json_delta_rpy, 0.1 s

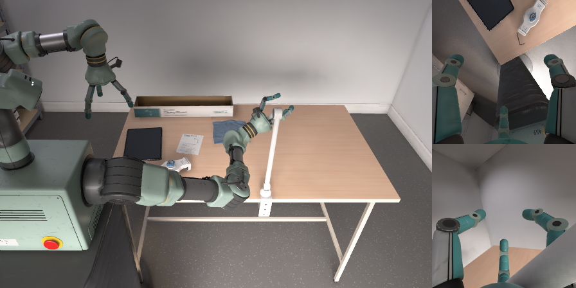R 559 -716 1043, 40 -81 43, -53 -59 -61, 73, tips 0 -44 147, 39 22 147, -39 22 147. L 447 -72 1115, 0 0 -100, 0 -100 0, 142, tips 0 82 147, 71 -41 147, -71 -41 147. Camera -524 -430 1712, 78 -2 -62, -1 -100 1

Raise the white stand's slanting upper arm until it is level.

{"right": {"position": {"x": 2.9, "y": -0.3, "z": 14.5}, "rotation": {"roll": 0.3, "pitch": -4.7, "yaw": 0.0}}}
